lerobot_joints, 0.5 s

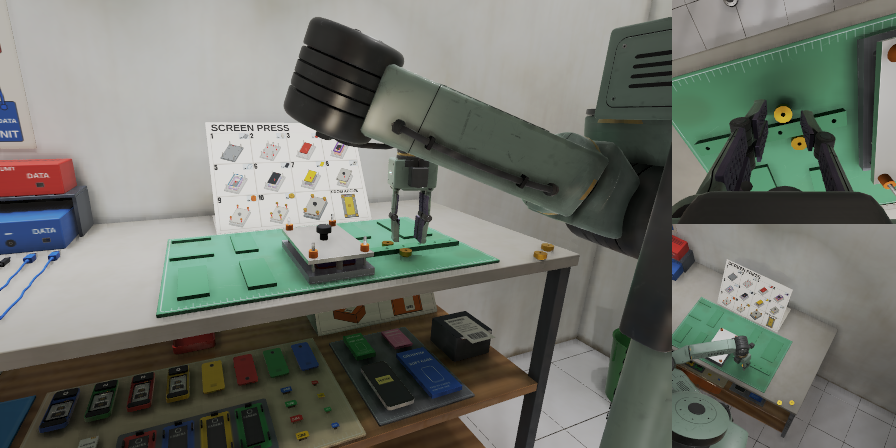R joints -81 109 79 128 68 87 -35, 576 81 62, 0 0 -100, 23 97 0, 38. Torso joints 592. Base. Camera -40 462 284, 90 -33 -28, -34 -94 1
{"j1.pos": -81.0, "j2.pos": 109.2, "j3.pos": 78.7, "j4.pos": 128.1, "j5.pos": 68.0, "j6.pos": 87.0, "j7.pos": -35.0, "grip.pos": 32, "t1.pos": 592.3, "forward.pos": 0.0, "left.pos": 0.0, "turn_left.pos": 0.0}

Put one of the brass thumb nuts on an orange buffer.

{"j1.pos": -81.0, "j2.pos": 108.4, "j3.pos": 79.2, "j4.pos": 128.5, "j5.pos": 68.8, "j6.pos": 86.5, "j7.pos": -36.2, "grip.pos": 32, "t1.pos": 591.3, "forward.pos": 0.1, "left.pos": 0.0, "turn_left.pos": 0.0}
